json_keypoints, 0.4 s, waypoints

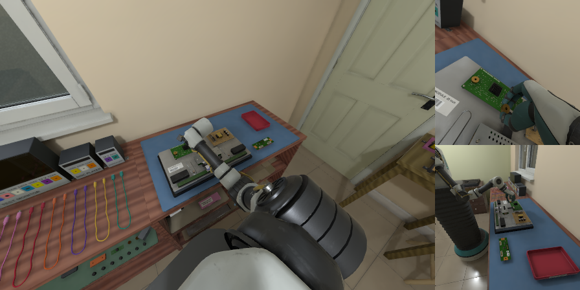R 537 -377 118, -1 1 -100, 97 -26 -1, 14, tips 16 33 124, 24 63 125, 6 62 125, -10 42 56, -22 41 51. Base. Head -46 46. Camera 52 -62 713, 48 -50 -72, -72 -70 0
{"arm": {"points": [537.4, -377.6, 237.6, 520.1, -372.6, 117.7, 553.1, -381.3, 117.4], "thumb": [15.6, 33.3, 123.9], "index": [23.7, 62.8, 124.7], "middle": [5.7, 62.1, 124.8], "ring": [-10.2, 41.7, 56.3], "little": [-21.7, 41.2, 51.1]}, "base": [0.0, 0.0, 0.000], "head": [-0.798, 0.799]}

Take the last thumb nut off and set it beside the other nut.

{"arm": {"points": [597.1, -317.8, 226.4, 587.0, -315.0, 106.5, 606.4, -320.1, 106.4], "thumb": [14.6, 39.3, 121.9], "index": [22.7, 59.8, 123.8], "middle": [5.7, 58.1, 123.8], "ring": [-10.0, 43.2, 55.6], "little": [-21.2, 41.0, 51.2]}}
